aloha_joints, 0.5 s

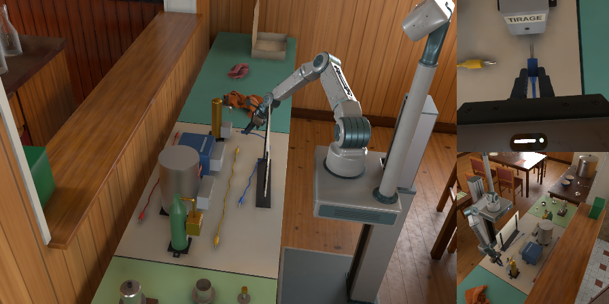R joints 77 71 33 86 -13 14 -57, 492 -464 795, 50 0 -87, 2 -100 1, 16. Torso joints 600. Base. Camera 330 1399 2045, 11 -79 -60, -99 -15 3
[1.347, 1.241, 0.577, 1.501, -0.234, 0.252, -0.996, 0.15, 0.600, 0.000, 0.000, 0.000]

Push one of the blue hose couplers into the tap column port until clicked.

[1.256, 1.211, 0.513, 1.469, -0.216, 0.287, -0.927, 0.00, 0.600, 0.000, 0.000, 0.000]
